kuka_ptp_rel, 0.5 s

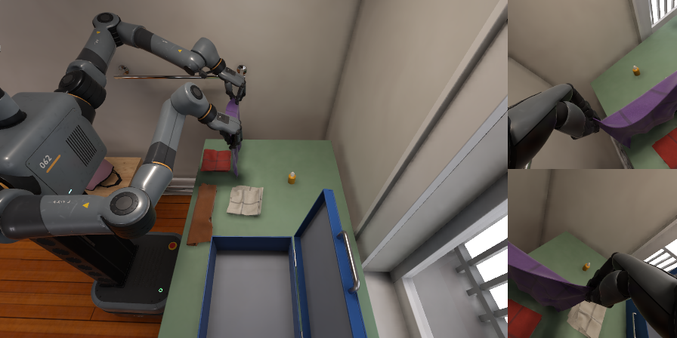R joints 82 14 -68 92 45 -91 91, 545 188 233, -1 8 -100, 100 2 -1, 0, tips 15 39 125, 24 50 125, 6 51 126, -13 48 121. L joints 103 113 -111 121 80 -44 35, 541 423 239, 0 -1 -100, -100 -1 0, 0, tips 15 -39 124, 24 -49 124, 6 -47 124, -13 -48 121. Torso joints 621. Base. Camera 666 -450 825, -5 65 -76, 100 5 -2

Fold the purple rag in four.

R: PTP_REL {A1 -1.17, A2 -1.57, A3 -2.67, A4 -7.17, A5 -2.13, A6 5.95, A7 -2.05}
L: PTP_REL {A1 -3.66, A2 -7.51, A3 -1.97, A4 -6.18, A5 -2.96, A6 6.50, A7 3.41}
